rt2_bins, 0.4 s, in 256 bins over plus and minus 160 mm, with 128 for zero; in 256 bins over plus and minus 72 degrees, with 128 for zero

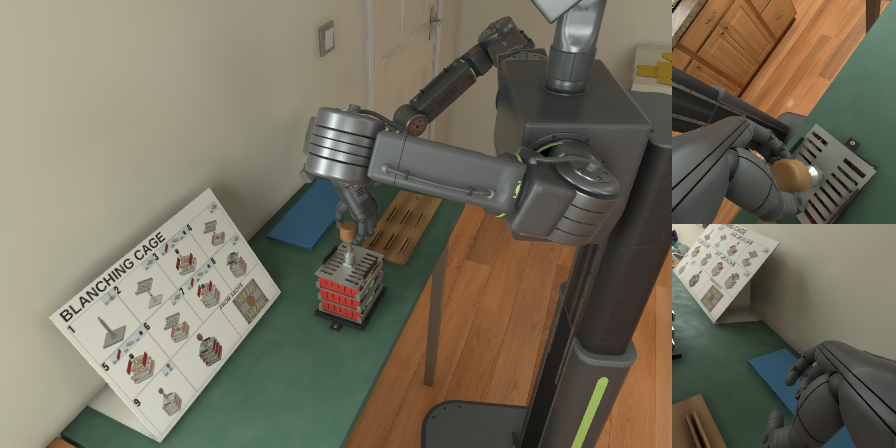R 400 -325 131, 7 36 -93, 98 17 14, 18, tips 14 18 90, 14 61 92, 5 37 62, -9 34 55, -18 33 50. L 409 -25 213, 28 -18 -94, 80 -49 34, 33, tips 13 -17 105, 18 -63 105, 4 -62 105, -10 -57 102, -24 -60 92. Base. Camera 280 813 855, 15 -79 -59, -99 -14 -5

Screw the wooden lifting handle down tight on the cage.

0 128 128 128 128 128 128 199 128 128 128 128 128 128 128 128 128 128 128 128 128 128 128 128 128 128 128 128 128 134 128 137 129 128 123 128 128 123 128 128 125 128 128 125 128 128 128 128
